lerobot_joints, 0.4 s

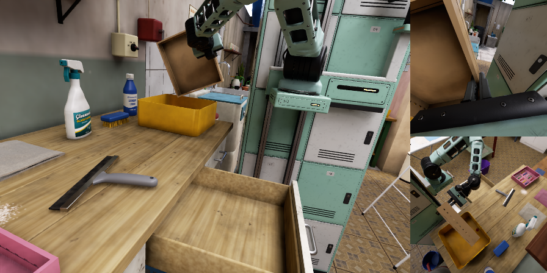R joints 19 62 -83 129 -22 43 82, 81 -458 1220, -96 13 -23, 2 90 43, 5. Torso joints 795. Camera 1065 -313 1183, -94 -14 -32, -18 98 10
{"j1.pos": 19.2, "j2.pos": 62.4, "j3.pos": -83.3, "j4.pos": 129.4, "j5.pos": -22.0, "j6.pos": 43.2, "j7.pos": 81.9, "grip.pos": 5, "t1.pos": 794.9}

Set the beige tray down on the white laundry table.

{"j1.pos": 18.9, "j2.pos": 48.0, "j3.pos": -80.8, "j4.pos": 121.7, "j5.pos": -13.8, "j6.pos": 56.5, "j7.pos": 75.5, "grip.pos": 0, "t1.pos": 794.2}
